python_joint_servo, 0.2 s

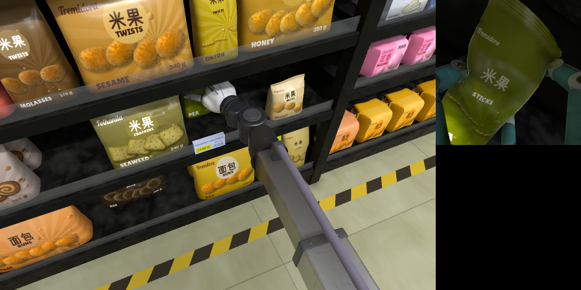R joints -40 177 179 88 -17 1, 787 725 525, 53 85 -1, 85 -53 1, 76, tips 0 -53 147, 36 22 146, -37 22 146. Torso joints 47. Camera 198 373 1004, 59 31 -75, 41 -91 -6
arm.servo_j([-0.706, 0.177, 0.179, 1.538, -0.302, 0.024])
arm.gripper.move(0.076)
arm.move_thumb(0.000, -0.053, 0.147)
arm.move_index(0.036, 0.022, 0.146)
arm.move_middle(-0.037, 0.022, 0.146)
torso.move(0.047)

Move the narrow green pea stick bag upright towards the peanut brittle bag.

arm.servo_j([-0.705, 0.176, 0.178, 1.599, -0.303, -0.032])
arm.gripper.move(0.057)
arm.move_thumb(0.000, -0.048, 0.147)
arm.move_index(0.032, 0.018, 0.146)
arm.move_middle(-0.032, 0.018, 0.145)
